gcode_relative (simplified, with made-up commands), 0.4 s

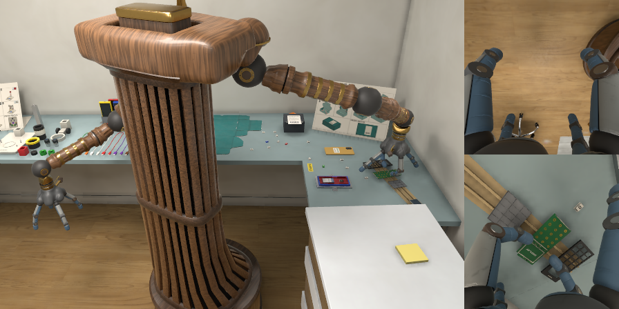R 628 -694 809, -5 6 -100, 72 69 1, 52, tips 0 -36 166, 146 0 158, 0 36 166, -146 0 158. L -334 621 662, 0 0 -100, 96 -27 0, 195, tips 0 110 179, 110 0 179, 0 -110 179, -110 0 179. Base. Camera -1053 -931 1866, 70 48 -52, 54 -84 -4

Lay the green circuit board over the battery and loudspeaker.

T1 G91 G1 X0.3 Y0.1 Z-2.4 A-0.1 B0.1 C-0.1 S51.7
